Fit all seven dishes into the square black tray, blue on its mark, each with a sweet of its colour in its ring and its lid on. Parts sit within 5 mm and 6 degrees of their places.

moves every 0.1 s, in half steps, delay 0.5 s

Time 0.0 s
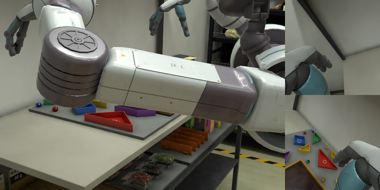C518 R529561670501600500401500516119t521486652i530630654m506630655e637583671 L423555538500600500599500484119t522514652i530370654m506370654e468542427

hold
L500502500
R500502500e504498498 Le501498498
Re508494497 Le503494497
Re512488495 L500500500e501488496
Re515486495 L500502500e501486496
Re516484493 Le502486494
R500504500e518482492 Le504484493
Re519478490 Le505476491
Re522476490 Le505476491
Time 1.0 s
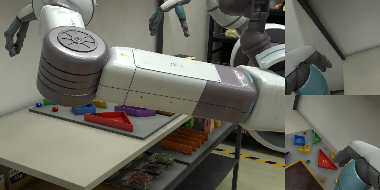C518 R529561670501600500401501517119t521486652i530630654m506630655e638582671 L423556538500600500599500484119t522514652i530370654m506370654e469540426

Re522478490 Le504478493
Re519476490 Le505478494
Re519474490 Le506474492
R498500499e519474490 Le506476492
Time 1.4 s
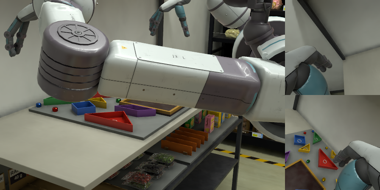C518 R529561670501600500401501517119t521486652i530630654m506630655e642578669 L423555538500600500599500484119t522514652i530370654m506370654e469537425

Re515478492 L501500498e507478495
R500498500e512482495 Le507482495
R500500500e510488495 L500500500e504488498
R500498500e505492497 Le502490501
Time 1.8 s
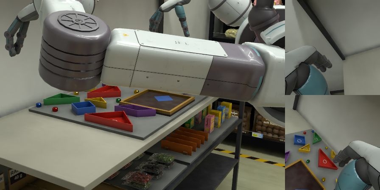C518 R529561670501600500401501517119t521486652i530630654m506630655e646573667 L423556538500600500599500484119t522514652i530370654m506370654e471532424

hold
hold
hold
hold
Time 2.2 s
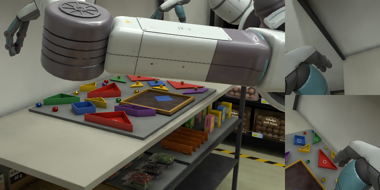C518 R529561670501600500401501517119t521486652i530630654m506630655e649570666 L423556537500600500599500484119t522514652i530370654m506370654e472528423

hold
hold
hold
Ri502500500m501500500
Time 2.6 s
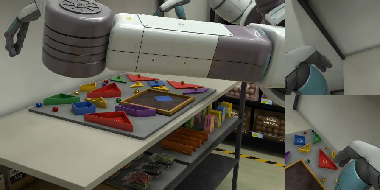C518 R529561670501600500401501517119t521486652i530630654m506630655e649569666 L423556538500600500599500484119t522514652i530370654m506370654e472527423

Ri503500500m502500500
Ri503500500m503500500
hold
hold
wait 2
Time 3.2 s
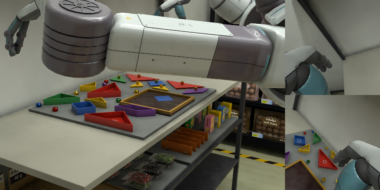C518 R529561670501600500401501517119t521486652i532629654m507630655e649569666 L423555538500600500599500484119t522514652i530370654m506370654e472527423

R493506502t500501500i500496501m500498500 L524498502
R483514504500502500500t500505501i500492501m500495500 L550496506
R476520506500504500500t500508501i500490500m500492500 L577492511
R472524508500504500500t500510501i500490500m500490500 L595490512e502484501
R467530508500504500500t500510500i500491500m500489500 L609490514e501480508
R460534510500506500500t500510500i500490500m500489500 L613490512e500482513
